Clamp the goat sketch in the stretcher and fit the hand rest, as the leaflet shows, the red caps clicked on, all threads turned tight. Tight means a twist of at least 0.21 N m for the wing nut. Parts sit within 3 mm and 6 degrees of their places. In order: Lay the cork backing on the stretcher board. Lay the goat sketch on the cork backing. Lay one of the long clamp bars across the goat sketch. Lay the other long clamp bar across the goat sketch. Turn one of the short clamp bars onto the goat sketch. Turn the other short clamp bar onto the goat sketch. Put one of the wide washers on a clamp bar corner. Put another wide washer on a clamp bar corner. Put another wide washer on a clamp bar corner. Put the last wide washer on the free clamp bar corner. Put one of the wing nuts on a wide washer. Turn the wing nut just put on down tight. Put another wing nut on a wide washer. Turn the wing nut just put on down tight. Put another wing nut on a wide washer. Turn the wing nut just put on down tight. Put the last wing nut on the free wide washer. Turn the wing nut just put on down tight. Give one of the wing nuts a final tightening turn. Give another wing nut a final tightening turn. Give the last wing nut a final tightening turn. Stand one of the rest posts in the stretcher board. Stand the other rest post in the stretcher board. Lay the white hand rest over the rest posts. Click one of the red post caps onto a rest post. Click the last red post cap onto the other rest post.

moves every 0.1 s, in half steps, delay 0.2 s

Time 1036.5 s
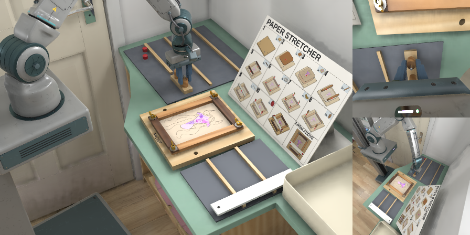C540 R490756603500600500411500454021e435628597

hold
R500480500
R500460496500498500500
R491450483500484500500
R479454461500466500500
R461470428500436500500
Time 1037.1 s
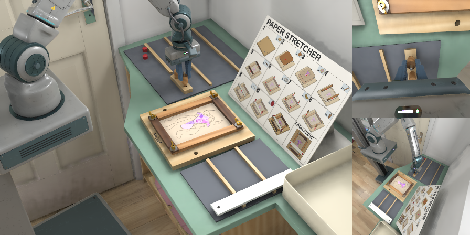C540 R490751603500600500412500452021e434626596

R445486397500410500500
R436498384500396502500
R439504388500398502500
R453518419498424500500
R471526452498454500500
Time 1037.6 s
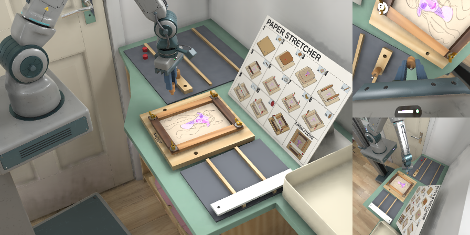C540 R478746580500600500463500407021e433612578

R487522481498478502500
R497508492
R500500498
hold
R500502502
